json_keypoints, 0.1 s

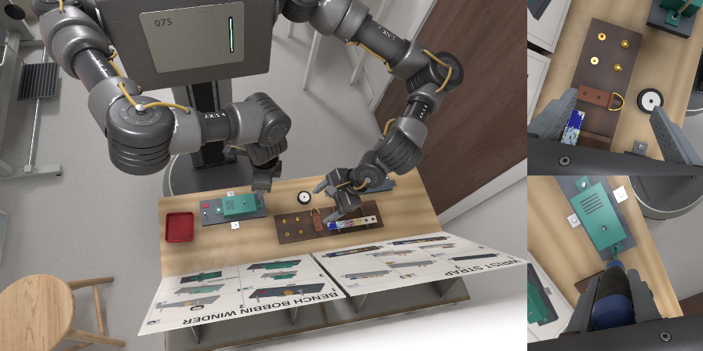R 392 98 169, 0 0 -100, -95 30 0, 29. L 462 266 95, 1 -42 -91, -100 -2 0, 82. Base. Camera 753 -26 1002, -41 15 -90, 24 97 5
{"right": {"points": [391.4, 97.9, 288.5, 415.0, 90.7, 168.6, 368.2, 105.3, 168.5]}, "left": {"points": [460.8, 316.4, 203.9, 410.6, 264.4, 95.2, 513.0, 266.6, 95.2]}, "base": [0.0, 0.0, 0.000]}

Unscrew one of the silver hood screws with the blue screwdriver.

{"right": {"points": [391.8, 98.0, 286.1, 402.4, 99.8, 166.1, 381.2, 96.5, 166.1]}, "left": {"points": [461.0, 316.5, 203.6, 410.7, 264.5, 95.0, 513.1, 266.6, 94.9]}}
